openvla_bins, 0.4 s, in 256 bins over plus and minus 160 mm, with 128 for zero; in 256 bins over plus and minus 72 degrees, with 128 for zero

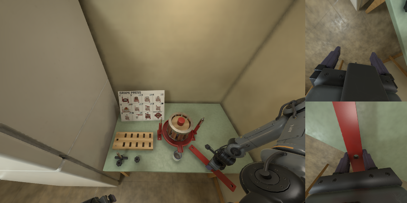R 398 441 706, -1 68 73, 78 -46 43, 40. L -246 551 523, 0 68 73, 74 -49 46, 94. Base. Head -42 47. Camera 1610, 0 -68 -73

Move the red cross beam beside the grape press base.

128 145 147 128 128 128 0 128 128 128 128 128 128 255 128 128 128 128 128
